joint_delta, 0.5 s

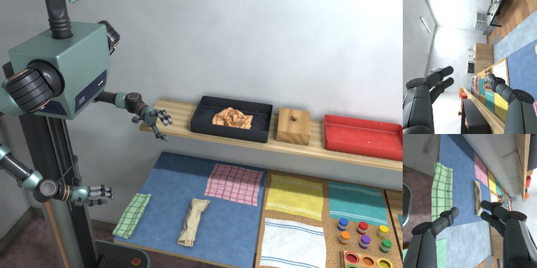R joints -62 -2 110 97 -34 -100, 173 -104 961, 68 54 -50, 59 0 80, 39, tips 0 -29 146, 12 28 147, -12 27 147. L joints -47 2 134 87 -34 -84, 357 108 1180, 81 -58 -9, -11 0 -99, 60, tips 0 39 146, 12 -38 147, -12 -38 146. Torso joints 939. Base. Camera 754 -1015 1975, -18 80 -56, 97 23 2

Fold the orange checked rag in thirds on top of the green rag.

R501500499500500500499t500500500i500500500m500500500 L677502495101483956501t500500500m500499500 B500500500
